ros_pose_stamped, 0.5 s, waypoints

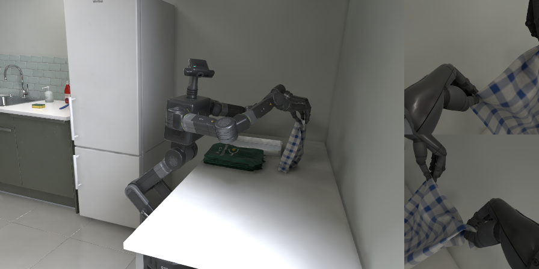R 655 21 1137, 40 31 -86, 67 55 50, 0, tips 15 36 125, 21 50 125, 3 51 127, -13 47 121, -27 49 109. L 659 223 1138, 49 -12 -86, -84 21 -51, 0, tips 14 -36 126, 21 -50 125, 3 -51 126, -12 -47 121, -28 -49 109. Base. Camera 722 -1567 1450, -36 90 -26, 92 38 4
right_pose: {position: {x: 0.6552, y: 0.0207, z: 1.1367}, orientation: {x: 0.415, y: 0.871, z: 0.234, w: 0.116}}
right_gripper: {position: 0.0000}
right_thumb: {thumb_x: 0.0148, thumb_y: 0.0355, thumb_z: 0.1249}
right_index: {index_x: 0.0211, index_y: 0.0496, index_z: 0.1253}
right_middle: {middle_x: 0.0031, middle_y: 0.0515, middle_z: 0.1268}
right_ring: {ring_x: -0.0126, ring_y: 0.0466, ring_z: 0.1212}
right_little: {little_x: -0.0272, little_y: 0.0491, little_z: 0.1091}
left_pose: {position: {x: 0.6589, y: 0.2229, z: 1.1382}, orientation: {x: -0.595, y: 0.760, z: -0.207, w: 0.161}}
left_gripper: {position: 0.0000}
left_thumb: {thumb_x: 0.0142, thumb_y: -0.0362, thumb_z: 0.1257}
left_index: {index_x: 0.0213, index_y: -0.0495, index_z: 0.1254}
left_middle: {middle_x: 0.0032, middle_y: -0.0508, middle_z: 0.1262}
left_ring: {ring_x: -0.0124, ring_y: -0.0473, ring_z: 0.1215}
left_little: {little_x: -0.0276, little_y: -0.0490, little_z: 0.1091}
base: {forward: 0.0000, left: 0.0000, turn_left: 0.000}

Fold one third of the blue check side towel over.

right_pose: {position: {x: 0.6566, y: 0.0216, z: 1.1861}, orientation: {x: 0.417, y: 0.871, z: 0.234, w: 0.112}}
right_thumb: {thumb_x: 0.0171, thumb_y: 0.0567, thumb_z: 0.1171}
right_index: {index_x: 0.0198, index_y: 0.0386, index_z: 0.1209}
right_middle: {middle_x: 0.0043, middle_y: 0.0436, middle_z: 0.1227}
right_ring: {ring_x: -0.0126, ring_y: 0.0464, ring_z: 0.1211}
right_little: {little_x: -0.0271, little_y: 0.0499, little_z: 0.1091}
left_pose: {position: {x: 0.6600, y: 0.2222, z: 1.1873}, orientation: {x: -0.596, y: 0.760, z: -0.204, w: 0.159}}
left_thumb: {thumb_x: 0.0172, thumb_y: -0.0597, thumb_z: 0.1168}
left_index: {index_x: 0.0198, index_y: -0.0384, index_z: 0.1209}
left_middle: {middle_x: 0.0041, middle_y: -0.0446, middle_z: 0.1231}
left_ring: {ring_x: -0.0123, ring_y: -0.0474, ring_z: 0.1211}
left_little: {little_x: -0.0277, little_y: -0.0497, little_z: 0.1091}
base: {forward: -0.0008, left: 0.0000, turn_left: 0.000}
